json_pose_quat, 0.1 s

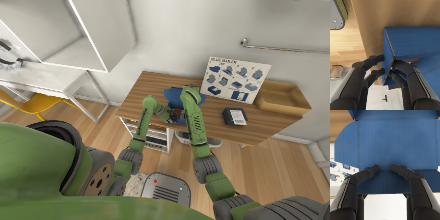R 675 -44 205, 84 2 -54, -2 100 0, 24, tips 19 -20 146, 18 19 147, -18 19 147, -18 -20 147. L 518 28 45, 20 -54 -82, 98 8 19, 0, tips 18 6 146, 18 -7 146, -18 -6 145, -18 8 146. Base. Camera 104 -31 724, 57 17 -81, 24 -97 -3
{"right": {"position": [0.675, -0.044, 0.205], "rotation": [0.477, -0.008, 0.879, 0.006], "gripper": 0.024, "thumb": [0.019, -0.020, 0.146], "index": [0.018, 0.019, 0.147], "middle": [-0.018, 0.019, 0.147], "ring": [-0.018, -0.020, 0.147]}, "left": {"position": [0.518, 0.028, 0.045], "rotation": [0.273, 0.667, 0.681, -0.127], "gripper": 0.000, "thumb": [0.018, 0.006, 0.146], "index": [0.018, -0.007, 0.146], "middle": [-0.018, -0.006, 0.145], "ring": [-0.018, 0.008, 0.146]}, "base": [0.000, 0.000, 0.000]}

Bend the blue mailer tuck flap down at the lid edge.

{"right": {"position": [0.671, -0.044, 0.210], "rotation": [0.394, -0.006, 0.919, 0.005], "gripper": 0.025, "thumb": [0.019, -0.020, 0.147], "index": [0.018, 0.020, 0.146], "middle": [-0.018, 0.020, 0.147], "ring": [-0.018, -0.020, 0.146]}, "left": {"rotation": [0.274, 0.667, 0.681, -0.127], "thumb": [0.018, -0.010, 0.137], "index": [0.018, 0.016, 0.133], "middle": [-0.018, 0.014, 0.134], "ring": [-0.018, -0.015, 0.133]}}
